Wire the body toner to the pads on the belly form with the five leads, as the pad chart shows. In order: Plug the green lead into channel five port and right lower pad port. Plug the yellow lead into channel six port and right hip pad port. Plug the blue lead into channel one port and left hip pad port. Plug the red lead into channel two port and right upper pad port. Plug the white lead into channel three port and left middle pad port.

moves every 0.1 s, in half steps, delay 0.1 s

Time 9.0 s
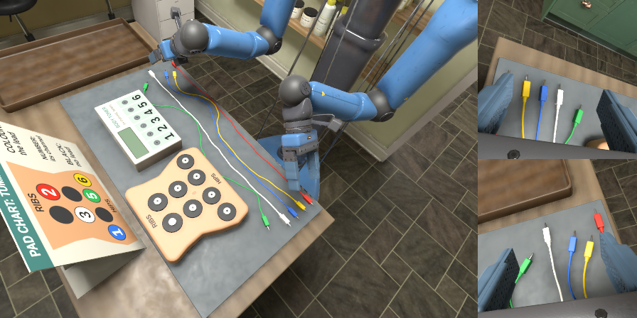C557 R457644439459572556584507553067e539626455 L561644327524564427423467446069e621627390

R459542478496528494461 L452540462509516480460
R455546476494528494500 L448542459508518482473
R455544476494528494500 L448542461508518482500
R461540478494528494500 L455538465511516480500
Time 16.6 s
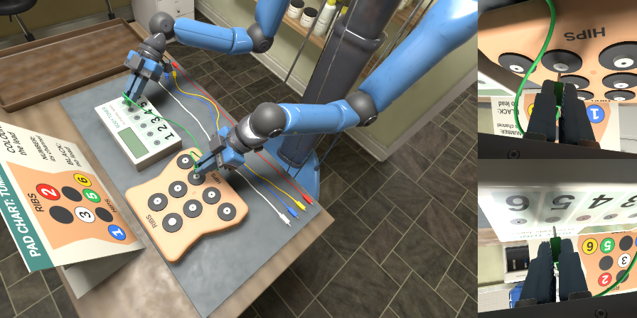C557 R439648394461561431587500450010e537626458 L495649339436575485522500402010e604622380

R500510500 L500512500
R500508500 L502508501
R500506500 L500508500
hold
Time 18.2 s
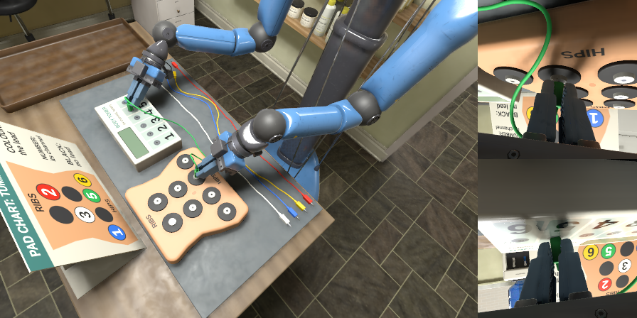C557 R439653394459560431587501450010e537626458 L495653339434573484523499403010e604622381

R498510499504500493500 L500512500503502491500
R498500499504500495500 L500502500504500495500
R498496499 L499498502
R500498500500500500500 L499500502500500500500
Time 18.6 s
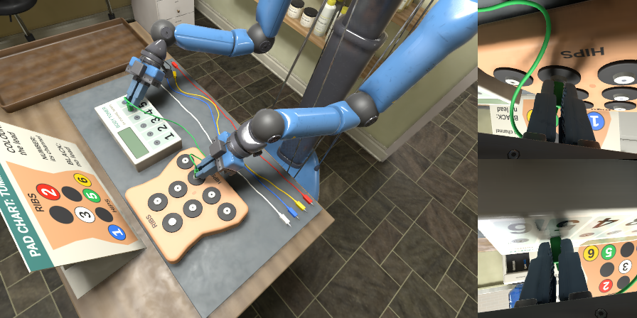C557 R439652394461562432587500451010e537627459 L495653339436575485522500402010e605623381

R500500500 L499502502
hold
hold
hold
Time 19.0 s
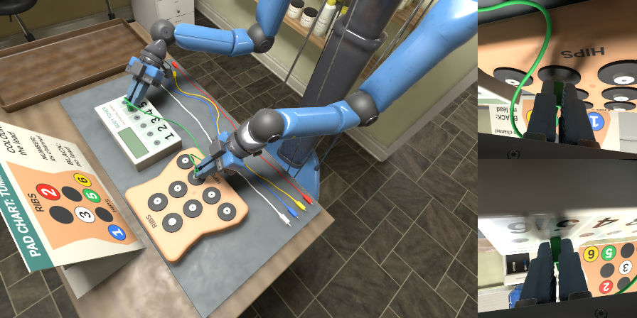C557 R439652394461561431587500451010e537626459 L495653339435575485522499402010e605622381

L499512502501500498500
L499524502501500496500
L501536503502500494500
L501550503503500491500
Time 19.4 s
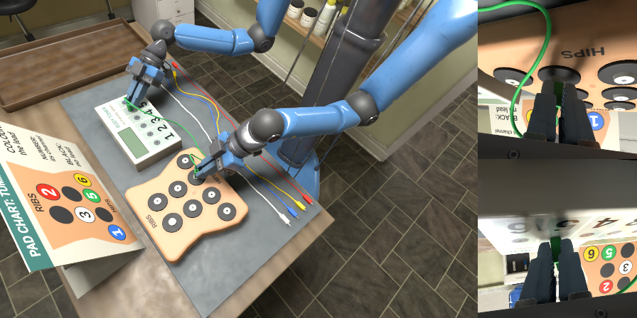C557 R439652394461561431587500450010e537626459 L495654339435574484523499403010e605622381

L502554501
L502556501
L502556501505502487500
hold
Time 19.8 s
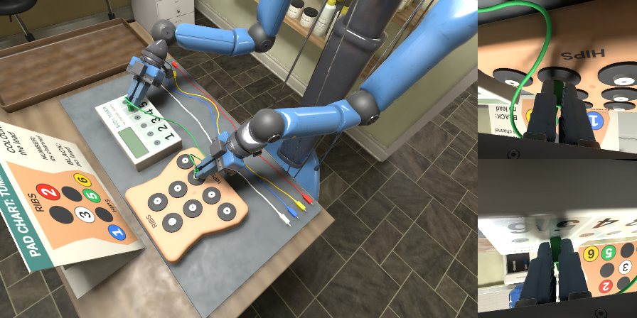C557 R439652394461561431587500450010e537626459 L495654339435574484522499403010e604622381

hold
L501552503
L501532503504500493500
L500512500503500497500
R496500499500500500500 L499502502
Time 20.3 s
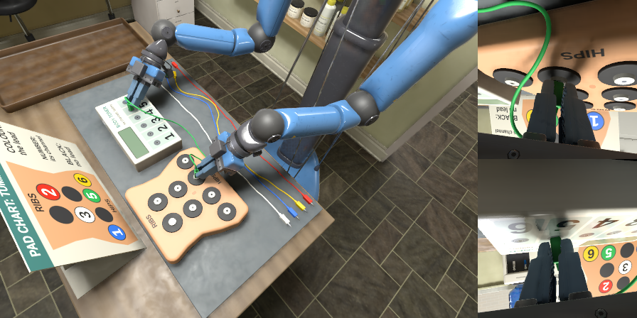C557 R439652394461561431587500451010e537626459 L495654339435574484523499403010e605623381

L499496502501502498500
L499498502
L499500502
hold
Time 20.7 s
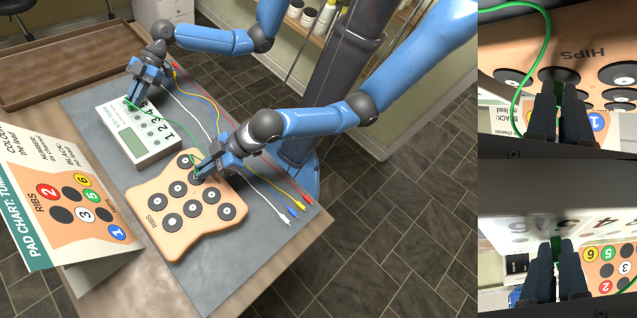C557 R439652394461562431587500451010e537626459 L495654339436575485522499402010e605622381

hold
R496500499499500502510 L499500502502500501510
hold
hold
L499500502500500500500
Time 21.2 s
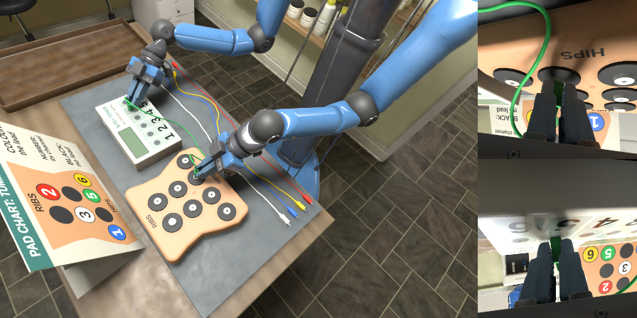C557 R439652394461561431587500451020e537626459 L495654339435575485522500402010e605622381

R500502500
hold
R503498503 L504498499
R504494506 L508494501
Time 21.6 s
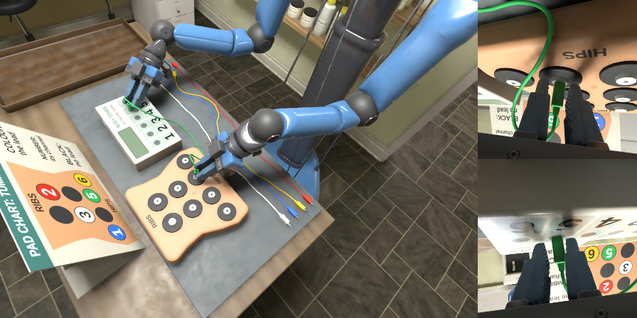C557 R439652394461561431587500451020e537626459 L495654340435575485522500402020e605622381

R507488511503500499500 L514486503499502497500
R511478517506498500500 L520476505496504494500
R511470518514494503500 L520468505491508490500
R509466516522492503500 L517464506486512485500
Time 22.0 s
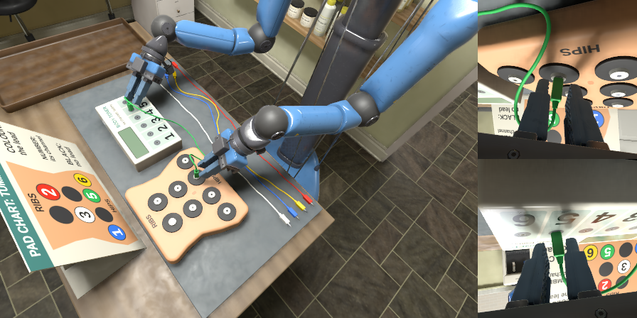C557 R441649397462563433588502452020e538626459 L498650340437576485520496402020e606623381

R508466513526492505500 L516464501482514479500
R507470517528492505500 L522468497481514476500
R509476524528492503500 L532474494481514476500
R512482532528492503500 L541482491482514477500
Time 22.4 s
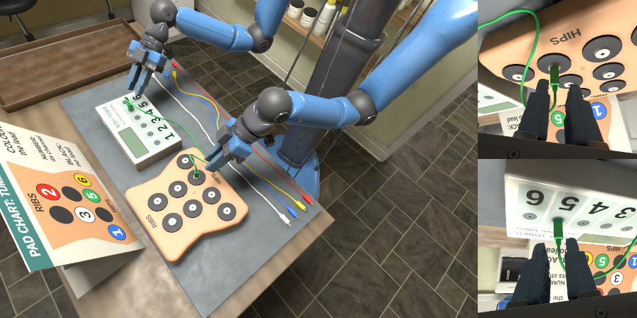C557 R443642401463576446590515460020e535626457 L504642340449584479506479402020e603622381

R520490541528492503507 L554490489483514475507
R523496550531492502500 L566498487482514473500
R525498557531494502500 L573500485482512473500
R524500559532494500500 L575500484484510473500
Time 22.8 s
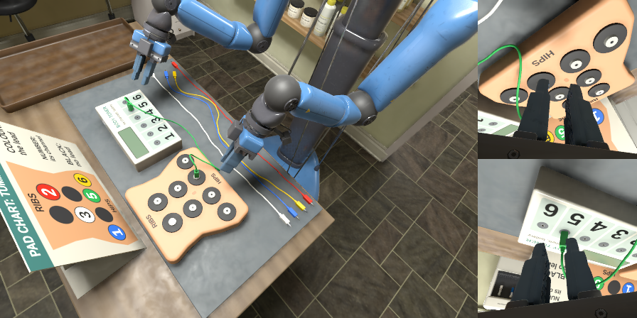C557 R447640412464585462592525470027e536626458 L517641337464589472491466406027e605623382

R524502559534494499500 L578502482484510471500
R523502561534494499500 L580502483485512470500
R523500561535494497500 L580502483486512468500
R525500562537496496500 L579502480486510466500
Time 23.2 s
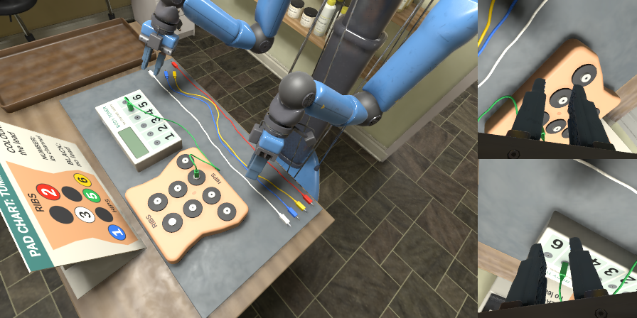C557 R453640425466593484593531481027e537626458 L535641333481591464474460412027e611624384

R524502559537496496500 L579502480488510466500
R524504559538494494500 L578502482488510466500
R525504557539494492500 L575504484489510464500
R522508554539494492500 L571508484491510463500
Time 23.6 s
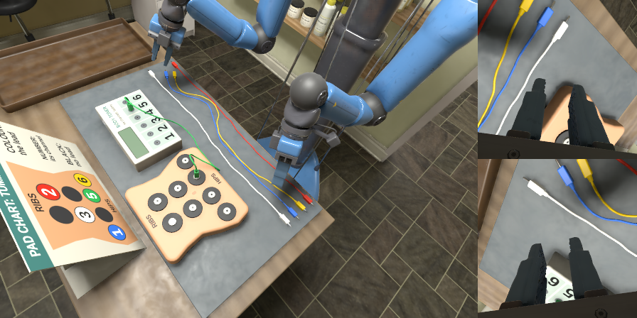C557 R457641437470595506595531493027e539627458 L550641330498590457459460418027e615625385

R519518551539494492500 L564516486493510464500
R517526544537494491500 L555522487493510466500
R514530534537494490500 L546530490495512466500
R511534525537494490500 L536536493495512465500
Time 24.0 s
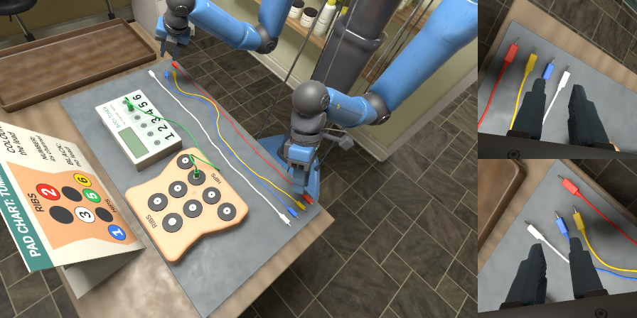C557 R462646448476591535597523506027e541627459 L564646326520585451441471425027e619626387

R509538518537494490500 L525538494495512465500
R506540513536494489500 L516538495495512465500
R502538505536494487500 L510536497497512465500
R502536501536492487500 L504534501496512467500
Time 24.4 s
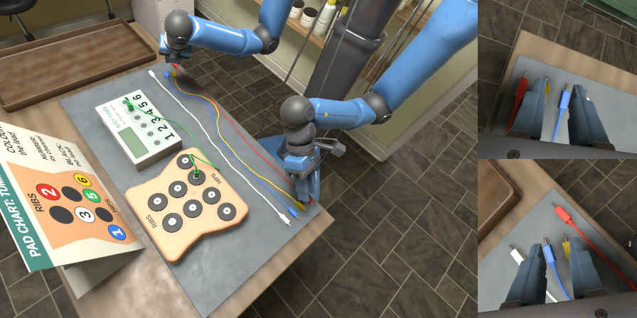C557 R463654451482579558598511516027e540627457 L569655325538575446429486431027e619626388

R501530498533492490500 L499528502498512470500
R501522498526494492500 L500520500498510474500
R500514500516496495500 L500512500499508485500
R500506500507498498500 L499506502500504494500
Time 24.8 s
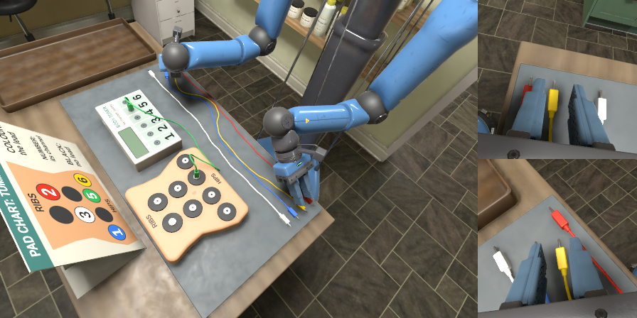C557 R463660450483568572598501521027e538626455 L569659325547567442423499437027e616626387

hold
R500500500500500500500
hold
R500500500
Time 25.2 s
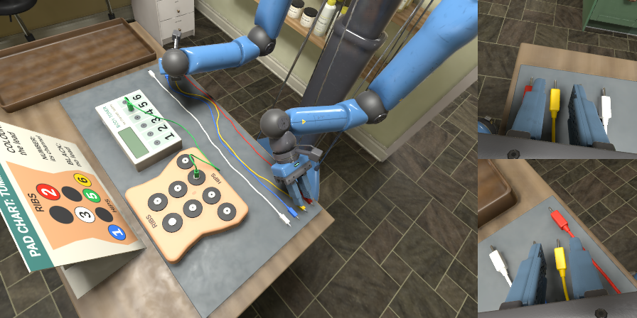C557 R463660451483566573598500522027e538626454 L568660325547566441422500438027e616626387

hold
R502500501500500500488 L501502498
R501504503 L501508498
R499510502 L501516496
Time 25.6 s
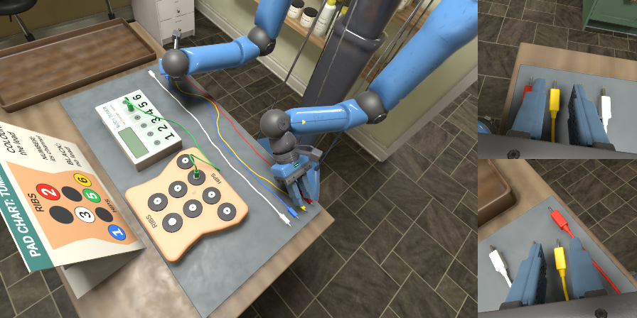C557 R463661451483566573598500522015e538626455 L568661325547566441422500438027e616626387

R499516502501498498500 L501526496
R500520500 L501528498
R500522500500500500500 L500522500
R500518500 L500512500
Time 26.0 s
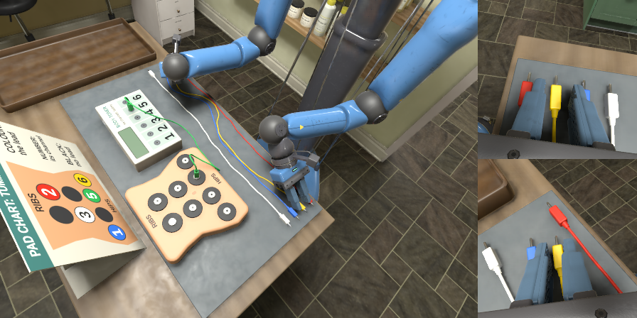C557 R463665451483566573597500523015e538626455 L569666325547566441422500438027e616626387

R500510500
R500504500
R500502500
hold
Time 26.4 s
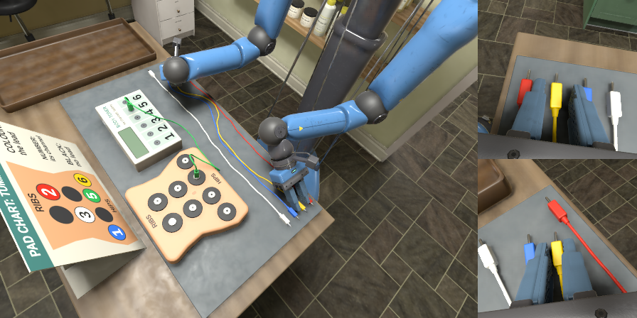C557 R463666451483566573597500523015e538626455 L569666325547566441422500438027e616626387

hold
R500498500500500500484 L500500500499500502472
hold
hold
hold
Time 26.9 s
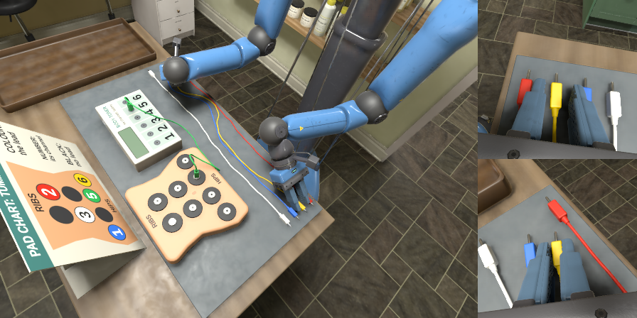C557 R463666451483566573597500523011e538626455 L569666325546566441422499438027e616626387

R500500500
hold
hold
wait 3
R501494498497500501500 L499492504
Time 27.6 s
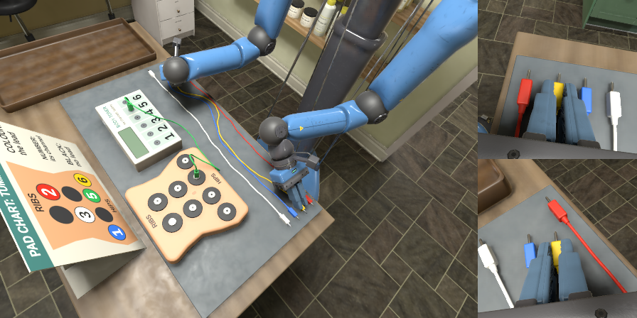C557 R463666451483566573597500523010e538626455 L569666325546566441422499438010e616626387

R502488494495502502500 L496482507501498504500
R505476487485504507500 L488464511500494517500
R503466480473506512500 L482450515498490529500
R501460477468506514500 L475442519499488534500
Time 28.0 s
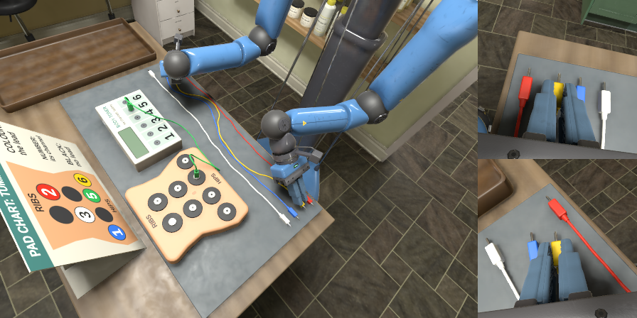C557 R463660447480575563598510519010e540626456 L565658327539573443426487434010e617626388

R500458477466508514500 L466440520498488535500
R496458475465508516500 L455438520498490535500
R491458476465506516500 L447438518498490535500
R487458476466504514500 L439438517498490537500
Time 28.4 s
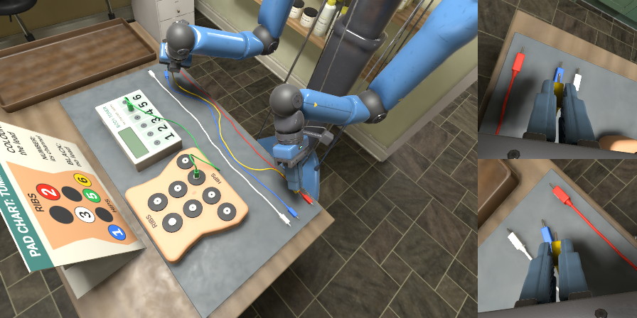C557 R462651442473587542596525509010e541627458 L555644332522581445438468428010e614625387

R485456476466506514500 L431436516500492538500
R482456473463506515500 L421434520502492539500
R479458469464504513500 L414438521502492537500
R474462466464504511500 L408446521504494537500
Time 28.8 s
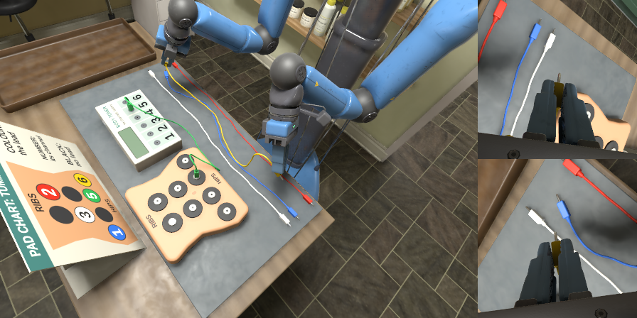C557 R458642436465592519593536497010e540627458 L537630336501585447454453425010e604623385

R471470461463504510500 L404458522506494538500
R472482459463502510500 L401474523506494538500
R472490459465502509500 L400484525507494536500
R472494459466504507500 L403492524509496535500
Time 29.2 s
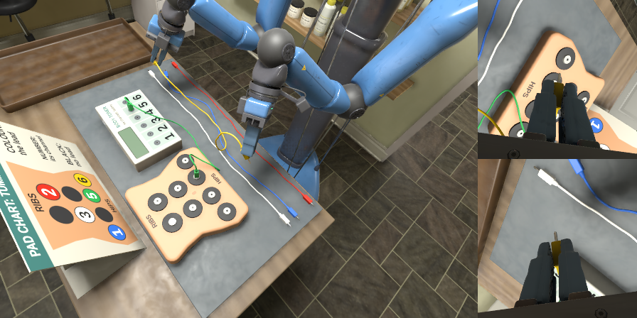C557 R452638428460591497591540486010e538626457 L518625341483585450470447421010e594619385

R472498459466504505500 L401498523511496536500
R472500459470502502500 L401500523514496532500
R472500459470502500500 L401500523515496530500
R470498458471502498500 L408500521516496529500
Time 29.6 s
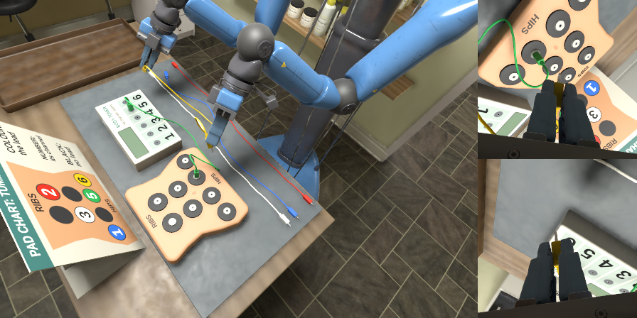C557 R446638418457587477589537475010e536626457 L497625346464583457486450415010e586615384

R469498460473502497500 L418500518516494527500
R472498459476504496500 L433504515519494524500
R473500461477504494500 L447510512520494522500
R474502464477504492500 L464524507522494522500
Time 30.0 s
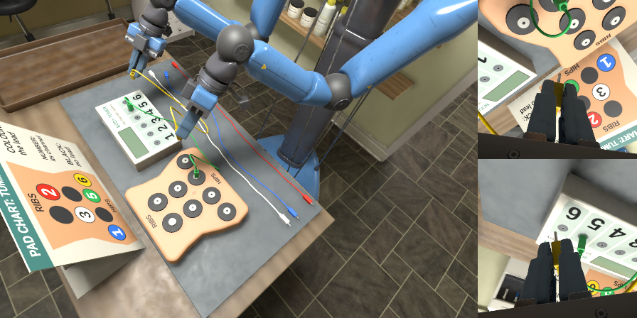C557 R439638409460583462590528466010e531625456 L481626350452581467499461408010e581611383

R477504469479504493500 L478536503523492520500
R482512473480506491500 L492550499524490517500
R486520478480506489500 L501558498524490517500
R488526485483508488500 L503560499523490514500
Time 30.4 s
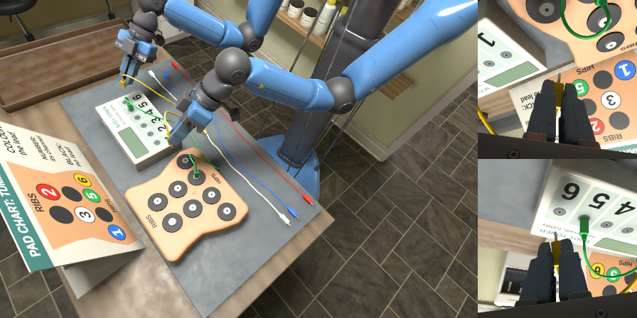C557 R435641403464579450590516459010e527624455 L478636350442578477510479403010e586614382

R492528493485508488500 L504558499523488512500
R495528496485508488500 L510548501523488512500
R498524499485508488500 L520540503521488513500
R500514500489506494500 L528524503514490509500
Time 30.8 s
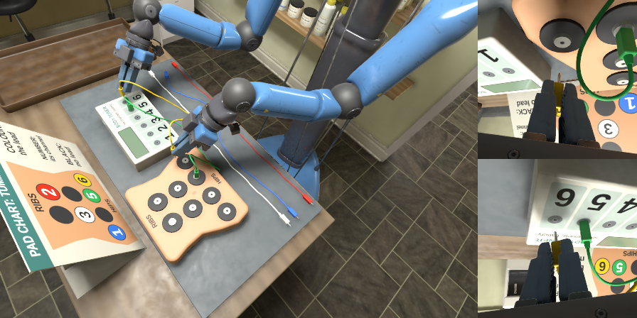C557 R433647402468575443588501452010e527624456 L481648350436576485521498402010e593618381

R502506501494504498500 L533512507507496504500
R502502501 L528504505
L516502503
hold
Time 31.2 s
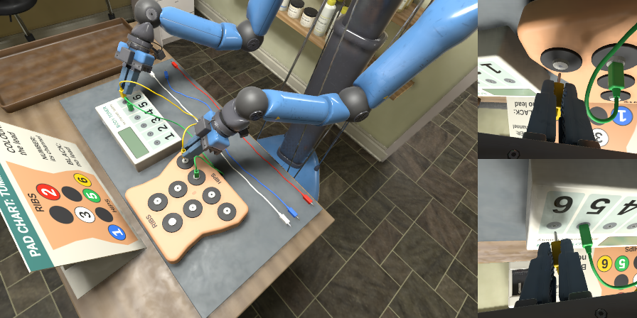C557 R434648402467575442587500451010e527624457 L486648351435575486522500402010e598620383

hold
L500500500
hold
hold
hold
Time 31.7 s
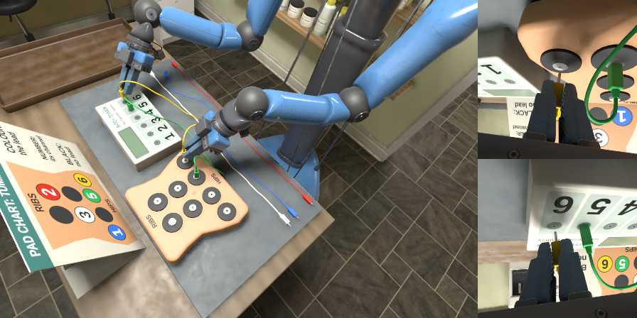C557 R433648402467575442587500451010e527624457 L486649351436575486521500402010e598620383

hold
hold
hold
R499500502 L501502503500498500500
R499502502501498498500 L501504503499498502500
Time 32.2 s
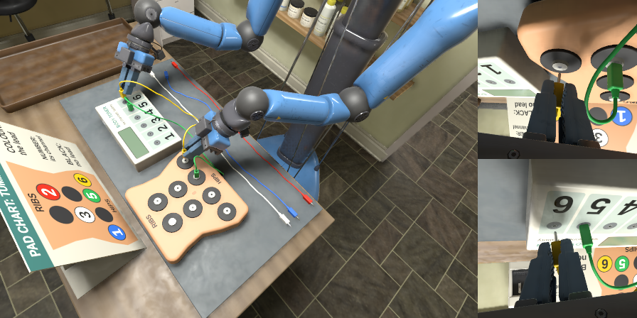C557 R433648402467575442587500451010e527624457 L486649351436575486522500402010e599620383

R499506502 L501506503
R500510500500500500500 L502508501
R502512501 L500510500
R502512501 L500512500
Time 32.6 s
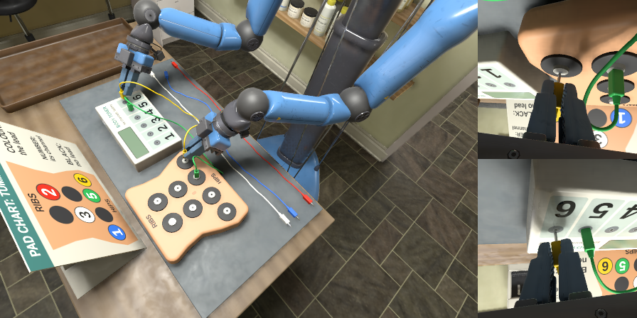C557 R433650402468575442587500451010e527624457 L486651352435575485522500403010e599621383

R502520501503500499500 L500520500501500498500
R502534501 L502532501501500496500
R501546503506500496500 L502546501501500492500
R501554503509500492500 L501556503502500488500
